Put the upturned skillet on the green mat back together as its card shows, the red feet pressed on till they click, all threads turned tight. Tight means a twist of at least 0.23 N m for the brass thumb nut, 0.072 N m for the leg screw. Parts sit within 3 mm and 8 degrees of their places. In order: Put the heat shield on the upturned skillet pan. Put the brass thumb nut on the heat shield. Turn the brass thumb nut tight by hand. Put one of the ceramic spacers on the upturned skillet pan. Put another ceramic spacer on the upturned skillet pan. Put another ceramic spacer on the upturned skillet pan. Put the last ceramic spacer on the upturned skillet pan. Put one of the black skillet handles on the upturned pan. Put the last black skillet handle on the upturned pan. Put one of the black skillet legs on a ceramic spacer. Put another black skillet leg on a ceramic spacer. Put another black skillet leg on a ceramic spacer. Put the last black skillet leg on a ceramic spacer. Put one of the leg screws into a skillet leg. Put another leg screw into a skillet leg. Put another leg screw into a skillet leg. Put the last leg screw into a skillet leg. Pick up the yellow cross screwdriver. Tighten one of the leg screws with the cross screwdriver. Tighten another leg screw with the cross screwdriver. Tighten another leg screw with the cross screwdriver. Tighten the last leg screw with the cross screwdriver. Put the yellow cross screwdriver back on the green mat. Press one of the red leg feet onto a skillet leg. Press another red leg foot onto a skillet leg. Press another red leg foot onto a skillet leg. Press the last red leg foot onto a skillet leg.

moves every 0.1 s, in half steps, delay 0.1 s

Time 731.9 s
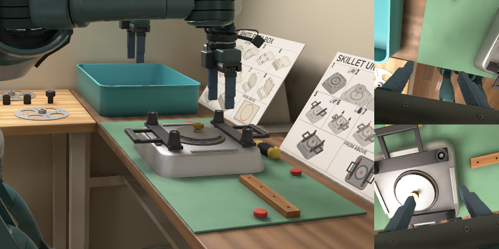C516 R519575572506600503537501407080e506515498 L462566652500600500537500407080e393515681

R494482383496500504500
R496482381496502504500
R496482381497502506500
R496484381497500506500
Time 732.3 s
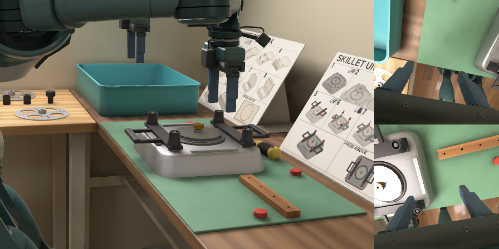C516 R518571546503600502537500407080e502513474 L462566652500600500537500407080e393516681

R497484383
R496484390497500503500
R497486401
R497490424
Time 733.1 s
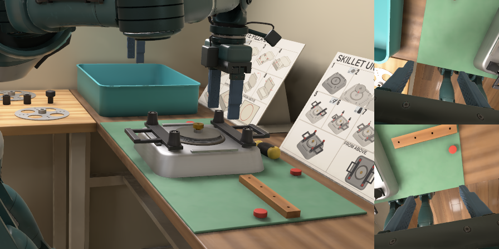C516 R517566513500600500537500407080e485515444 L462566652500600500537500407080e393516681

hold
hold
B500500497
B500500486
B500500469
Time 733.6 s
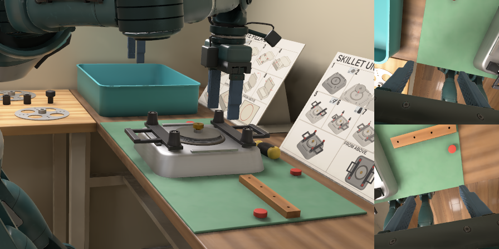C516 R516566512500600500536500407080e485515444 L463566652500600500536500407080e394516681

R501500499 B500500452
B501500441
B501501436
B501501438
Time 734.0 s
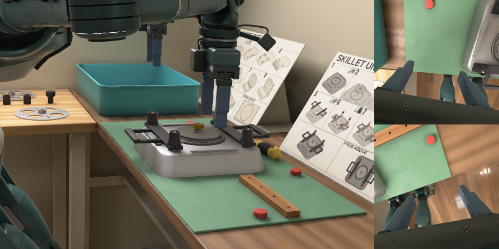C516 R510566495500600500522500402080e471515433 L478566641500600500522500402080e411516680

B501501447
B500500461
B500500478
hold
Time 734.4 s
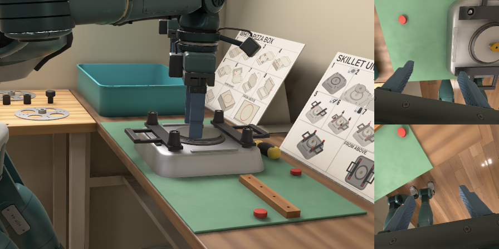C516 R502566479500600500508500400080e452515423 L491566628500600500508500400080e433516677

hold
hold
hold
hold
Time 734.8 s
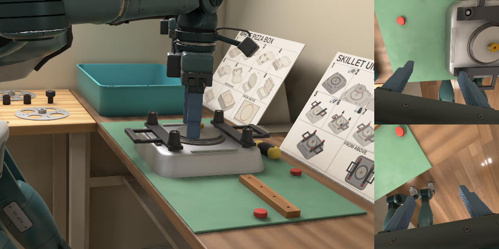C516 R502566479500600500507500400080e451515423 L491566628500600500507500400080e434516676

L518510498500494500460
L538522497499484499460
L558530494496462499460
L568534495493440499460
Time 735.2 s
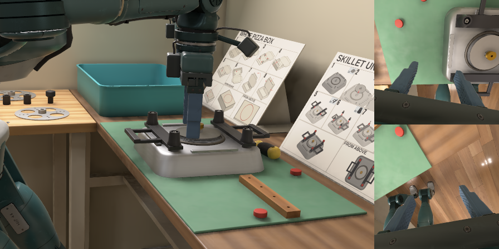C516 R502566479500600500507500400080e451515423 L496570628500600499516499401062e437516675

L569536493492430500465
L568536492492426500500
L568534492492426500500
L566534493490426502500e537508475
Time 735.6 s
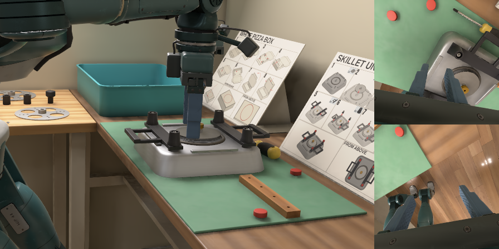C516 R502566479500600500507500400080e451515423 L511577626501600494563495423026e446519670

L566534493490426502500
L566534493492426503500
L565536492490428505500
L565538492489428506500
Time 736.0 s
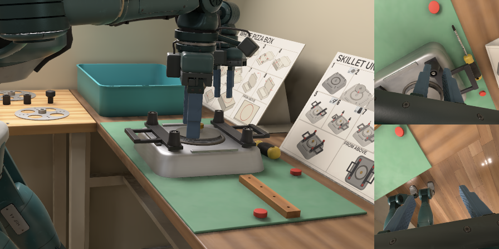C516 R502566479500600500507500400080e451516423 L525585625503599489594494468022e455521664

L563540491489426506500
L562542492489428506500
L559550489489438506500
L553556490492452506500
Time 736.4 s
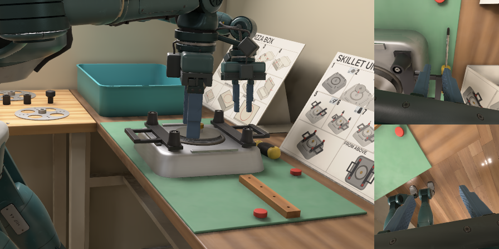C516 R502566479500600500507500400080e451516423 L538594623505599484598499520022e464527655

L535548492496474502500
L515534492
L506518497
L501506499500500500500
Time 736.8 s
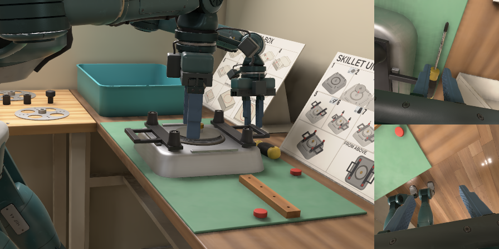C516 R502566479500600500507500400080e451516423 L544604621506598482593501536022e470532646

hold
hold
L501516496
L504532490
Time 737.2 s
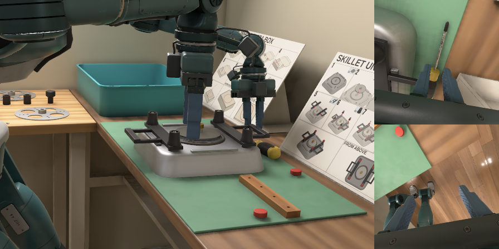C516 R502566479500600500507500400080e451516423 L545604621506598482593501536022e470533646

L504540490500502500500
L504538493
L503530494
L501520496
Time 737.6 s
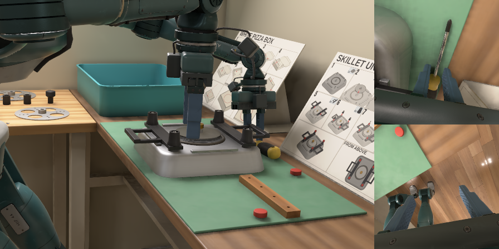C516 R502566479500600500507500400080e451516423 L545612619505598482593501536022e471537642

hold
hold
L501500501501500499478
hold
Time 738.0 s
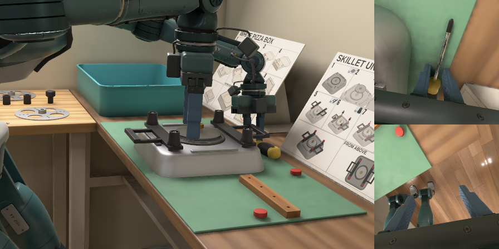C516 R502566479500600500507500400080e451516423 L545614619506598482593501535022e472538641

hold
hold
hold
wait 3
R502488515503500500471 L500492500
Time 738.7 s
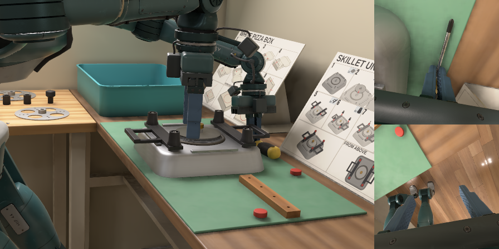C516 R502566479500600500507500400080e451516423 L545614619506598482594501535005e471538641

R505474535507500501500 L503486500
R508458562520500502500 L510484504
R510446580534500502500 L514484505
R510440589541500503500e519484515 L510470504
